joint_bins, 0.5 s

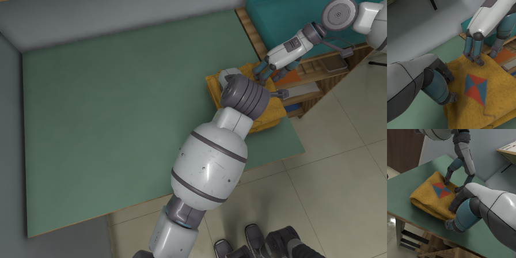R joints 61 53 -73 96 102 -51 -60, 588 -170 73, 0 9 -100, 7 99 9, 30, tips 22 33 153, 30 83 155, 6 83 154. L joints 26 20 -41 115 7 -80 44, 563 -18 72, -1 -13 -99, -99 10 0, 38, tips 21 -29 153, 30 -87 155, 6 -87 155. Torso joints 554. Base. Camera 259 241 721, 35 -15 -93, -34 -94 2

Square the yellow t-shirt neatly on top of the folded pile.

128 128 128 128 128 128 128 64 128 128 128 128 128 128 128 128 128 128 130 130 129 130 129 127 82 127 128 127 128 128 128 128 127 127 128 128 128 128
